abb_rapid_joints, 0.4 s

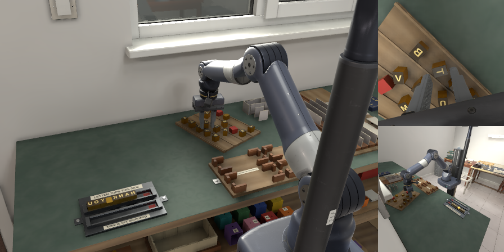R joints -3 60 48 0 72 11, 672 30 57, 0 0 -100, 14 99 0, 31. Torso joints 410. Base. Camera -387 526 728, 80 -32 -50, -36 -93 1
MoveAbsJ [-2.7,60.0,48.0,0.3,71.8,10.8], vmax, fine, tool0;
g_MoveTo 31.0;
Set_torso [410.1];
Set_base [0.0,0.0,0.0];

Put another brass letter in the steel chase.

MoveAbsJ [-2.6,61.1,49.5,0.4,68.7,11.3], vmax, fine, tool0;
Set_base [-0.1,-0.2,0.0];
